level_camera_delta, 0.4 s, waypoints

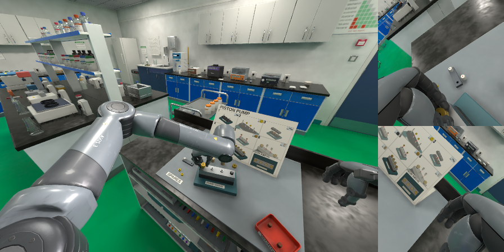R 443 361 223, 0 100 0, 40 0 92, 57, tips 17 10 124, 27 83 125, 6 84 125, -16 84 121. L 67 477 432, 11 99 -4, 87 -11 -47, 12, tips 19 -28 124, 24 -53 124, 6 -60 124, -14 -43 56. Base. Camera 584, 0 52 85, 100 0 0

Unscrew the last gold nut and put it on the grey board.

R499498498500500500500t500500500i500500500m500500500r500500500 L495501495499488501508t499503499i501492500m500493501r500500501 B500500500
